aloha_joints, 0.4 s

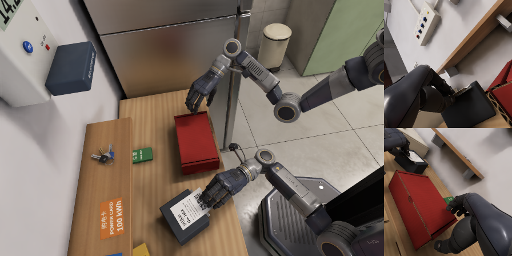R joints 7 45 22 74 39 -97 -65, 604 -222 117, 23 24 -94, 58 74 33, 69, tips 15 5 125, 21 89 125, 4 89 125, -12 90 121, -28 91 108. L joints -7 23 -46 71 -83 -91 92, 568 119 84, 67 58 -46, -35 -30 -89, 0, tips 15 -40 125, 21 -51 126, 4 -52 124, -12 -50 122, -27 -51 110. Torso joints 493. Base. Camera 541 333 768, 11 -57 -81, -99 -10 -7
[-0.124, 0.407, -0.797, 1.239, -1.448, -1.582, 1.607, 0.00, 0.015, -0.040, 0.125, 0.021, -0.051, 0.126, 0.004, -0.052, 0.124, -0.012, -0.050, 0.122, -0.027, -0.051, 0.110, 0.124, 0.786, 0.380, 1.294, 0.677, -1.693, -1.141, 0.72, 0.015, 0.005, 0.125, 0.021, 0.089, 0.125, 0.004, 0.089, 0.125, -0.012, 0.090, 0.121, -0.028, 0.091, 0.108, 0.493, 0.000, 0.000, 0.000]

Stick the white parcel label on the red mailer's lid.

[-0.101, 0.437, -0.777, 1.366, -1.429, -1.553, 1.461, 0.00, 0.016, -0.055, 0.119, 0.020, -0.046, 0.123, 0.004, -0.052, 0.123, -0.012, -0.048, 0.121, -0.027, -0.051, 0.110, 0.160, 0.965, 0.419, 0.916, 0.783, -1.656, -1.222, 0.72, 0.015, 0.005, 0.125, 0.021, 0.089, 0.125, 0.004, 0.089, 0.126, -0.012, 0.090, 0.121, -0.028, 0.091, 0.109, 0.493, 0.000, 0.000, 0.000]
